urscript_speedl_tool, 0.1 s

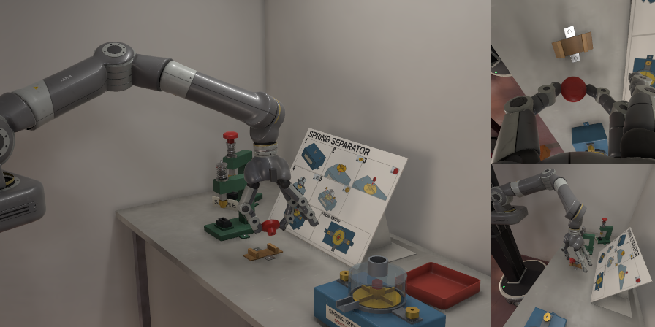R 44 597 1569, 4 100 -5, 97 -2 24, 42, tips 0 -33 176, 30 105 172, 0 32 178, -30 104 172. Base. Camera 1528, -1 27 96, 100 3 0

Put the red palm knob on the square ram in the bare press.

speedl(in_tool([0.174, -0.047, -0.147, -0.01, 0.21, 0.29]), a=5)
rq_move(209)
set_thumb([0.000, 0.000, 0.000])
set_index([0.000, 0.000, 0.000])
set_middle([0.000, 0.000, 0.000])
set_ring([0.000, -0.034, 0.006])
set_base([0.000, 0.000, 0.00])
